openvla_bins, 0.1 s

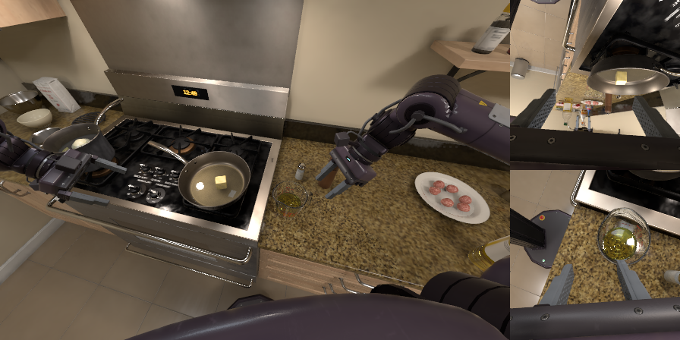R 204 46 507, -44 65 62, -18 -74 65, 56. L -398 42 489, 76 38 52, -7 -75 66, 100. Base. Head -10 49. Camera 1545, 0 -66 -75

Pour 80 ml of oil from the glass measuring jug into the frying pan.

done
